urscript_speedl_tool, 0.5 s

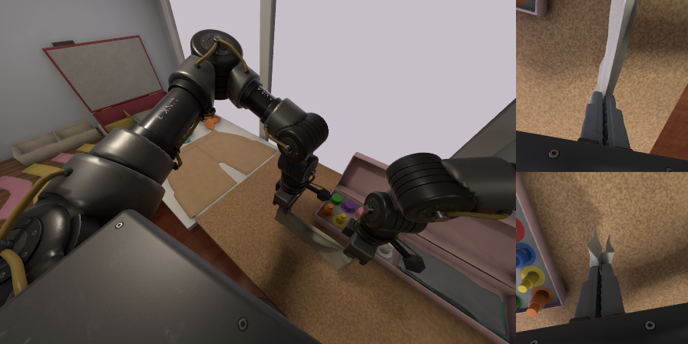R 250 492 164, 0 100 0, -65 0 -76, 2. L 95 495 296, 0 100 0, -65 0 -76, 2. Base. Head 30 47. Camera 1462, 0 73 68, 100 0 0

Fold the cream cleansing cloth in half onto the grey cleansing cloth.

speedl(in_tool([0.001, 0.000, 0.001, 0.00, 0.00, 0.02]), a=5) # right
rq_move(255) # right
speedl(in_tool([0.001, -0.002, -0.001, 0.00, 0.00, 0.00]), a=5) # left
rq_move(255) # left
set_base([0.000, 0.000, -0.617])
set_head([0.00, 0.00])
